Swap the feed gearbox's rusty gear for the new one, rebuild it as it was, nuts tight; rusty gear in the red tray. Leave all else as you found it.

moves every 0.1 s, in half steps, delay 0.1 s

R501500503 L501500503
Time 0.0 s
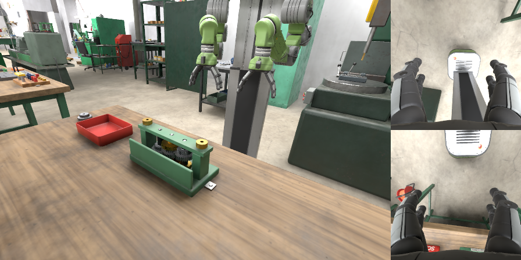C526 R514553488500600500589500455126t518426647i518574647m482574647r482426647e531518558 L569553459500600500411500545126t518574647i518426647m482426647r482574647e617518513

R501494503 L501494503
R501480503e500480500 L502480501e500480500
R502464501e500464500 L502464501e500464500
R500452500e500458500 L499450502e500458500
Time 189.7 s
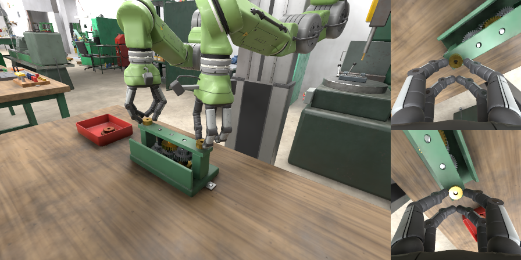C526 R464552382500600500410500457025t519479645i518521646m482508644r482492644e498516446 L510552349500600500470500595028t520522646i518478646m482492643r482508643e569495397

R497434529500466500500m500522502r500478502 L529434498500466500500i500489501m500478503r500521503
R492436553500446500500t500494501i500507501r500485502 L553438495500446500500t499505501i500494501m500484502r500515502
R491456567500436500500t500500501m500508501r500492501 L566458496501438498500t499501501r500508501e526520506
R489478567500434500500 L567480494501436498500
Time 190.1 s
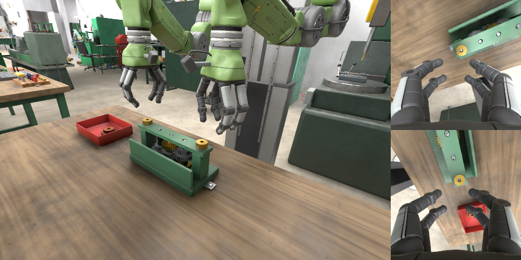C526 R463539389500600499427500432051t518466646i518533647m482530646r482470646e500504453 L517539347499600500443500582051t519533647i518467647m482470646r482530646e574494399

R491492546502436501500t500501500 L545496494501434498500m500498500
R494498521502440501500 L524500494501438498500r500501500
R497502507502464501500 L510502497501462498500
R499500502500488500500
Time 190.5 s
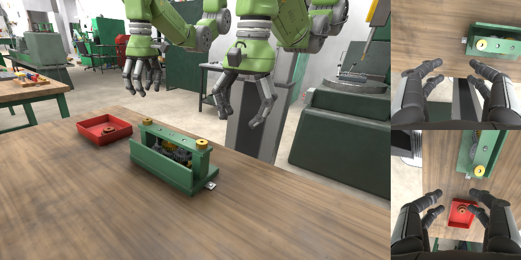C526 R462538398500600500465500406050t518467647i518533647m482532647r482468647e502502458 L526538346500600500412500548051t518533647i518467647m482467647r482532647e577497400

Re502472505
hold
hold
hold
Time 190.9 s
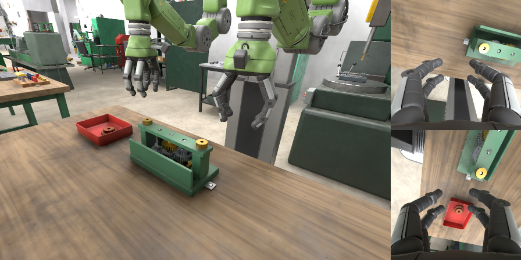C526 R461538398500600500467500406050t518467647i518533647m482532647r482467647e502502458 L526538346500600500412500547051t518533647i518467647m482467647r482533647e577497400

hold
hold
hold
hold
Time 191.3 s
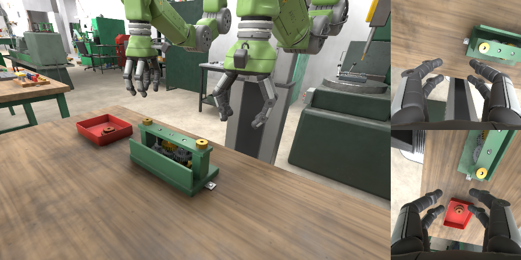C526 R461538398500600500467500406050t518467647i518533647m482532647r482467647e502502458 L526538346500600500412500547051t518533647i518467647m482467647r482533647e577497400

hold
hold
hold
hold
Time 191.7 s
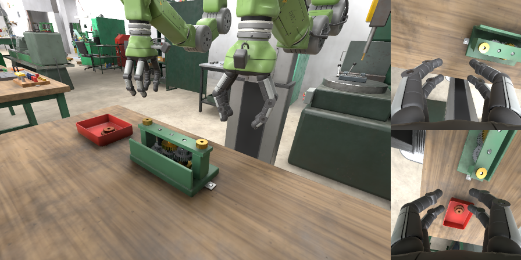C526 R462538398500600500467500406050t518467647i518533647m482532647r482467647e502502458 L526538346500600500412500547051t518533647i518467647m482467647r482533647e577497400

hold
hold
hold
hold
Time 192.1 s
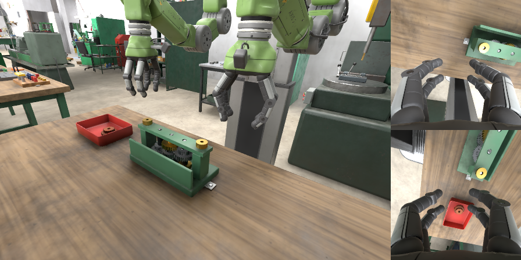C526 R461538398500600500467500406050t518467647i518533647m482532647r482467647e502502458 L526538346500600500412500547051t518533647i518467647m482467647r482533647e577497400

done
